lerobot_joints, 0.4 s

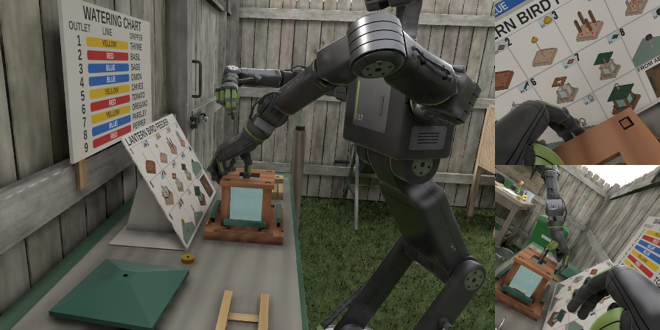R joints 90 87 -88 89 153 -74 -74, 406 -369 1094, 7 47 -88, 35 81 47, 26, tips 15 26 124, 24 67 125, 6 67 125, -10 40 66, -21 39 60. L joints 111 23 -125 106 65 -35 84, 490 -1 973, -10 -19 -98, -93 35 3, 51, tips 16 -14 124, 24 -80 125, 6 -80 125, -10 -41 59, -22 -40 53. Torso joints 450. Base. Camera 722 936 1271, -27 -93 -26, -96 27 4
{"right_j1.pos": 89.6, "right_j2.pos": 87.4, "right_j3.pos": -87.9, "right_j4.pos": 88.7, "right_j5.pos": 153.4, "right_j6.pos": -74.1, "right_j7.pos": -73.6, "right_grip.pos": 27, "right_thumb_x.pos": 15.2, "right_thumb_y.pos": 26.3, "right_thumb_z.pos": 124.2, "right_index_x.pos": 23.5, "right_index_y.pos": 67.2, "right_index_z.pos": 125.2, "right_middle_x.pos": 6.0, "right_middle_y.pos": 67.5, "right_middle_z.pos": 125.1, "right_ring_x.pos": -9.8, "right_ring_y.pos": 40.5, "right_ring_z.pos": 66.4, "right_little_x.pos": -21.2, "right_little_y.pos": 38.9, "right_little_z.pos": 59.5, "left_j1.pos": 111.4, "left_j2.pos": 23.2, "left_j3.pos": -125.2, "left_j4.pos": 106.3, "left_j5.pos": 64.8, "left_j6.pos": -35.1, "left_j7.pos": 84.1, "left_grip.pos": 53, "left_thumb_x.pos": 15.7, "left_thumb_y.pos": -13.7, "left_thumb_z.pos": 124.5, "left_index_x.pos": 24.2, "left_index_y.pos": -79.7, "left_index_z.pos": 125.5, "left_middle_x.pos": 6.4, "left_middle_y.pos": -79.6, "left_middle_z.pos": 125.1, "left_ring_x.pos": -9.9, "left_ring_y.pos": -41.0, "left_ring_z.pos": 58.8, "left_little_x.pos": -22.2, "left_little_y.pos": -40.2, "left_little_z.pos": 53.5, "t1.pos": 449.5, "forward.pos": 0.0, "left.pos": 0.0, "turn_left.pos": 0.0}

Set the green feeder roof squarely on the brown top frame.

{"right_j1.pos": 89.6, "right_j2.pos": 87.4, "right_j3.pos": -87.9, "right_j4.pos": 88.7, "right_j5.pos": 153.4, "right_j6.pos": -74.1, "right_j7.pos": -73.6, "right_grip.pos": 27, "right_thumb_x.pos": 15.1, "right_thumb_y.pos": 25.6, "right_thumb_z.pos": 124.3, "right_index_x.pos": 23.6, "right_index_y.pos": 67.7, "right_index_z.pos": 125.2, "right_middle_x.pos": 6.0, "right_middle_y.pos": 67.5, "right_middle_z.pos": 125.0, "right_ring_x.pos": -9.9, "right_ring_y.pos": 40.6, "right_ring_z.pos": 66.5, "right_little_x.pos": -21.0, "right_little_y.pos": 38.9, "right_little_z.pos": 59.5, "left_j1.pos": 111.4, "left_j2.pos": 23.1, "left_j3.pos": -125.2, "left_j4.pos": 106.2, "left_j5.pos": 64.9, "left_j6.pos": -35.1, "left_j7.pos": 84.0, "left_grip.pos": 52, "left_thumb_x.pos": 15.1, "left_thumb_y.pos": -14.5, "left_thumb_z.pos": 124.5, "left_index_x.pos": 24.2, "left_index_y.pos": -79.1, "left_index_z.pos": 125.5, "left_middle_x.pos": 6.4, "left_middle_y.pos": -79.0, "left_middle_z.pos": 125.1, "left_ring_x.pos": -9.9, "left_ring_y.pos": -40.3, "left_ring_z.pos": 65.8, "left_little_x.pos": -21.5, "left_little_y.pos": -39.1, "left_little_z.pos": 58.8, "t1.pos": 449.6, "forward.pos": 0.1, "left.pos": 0.2, "turn_left.pos": 0.0}
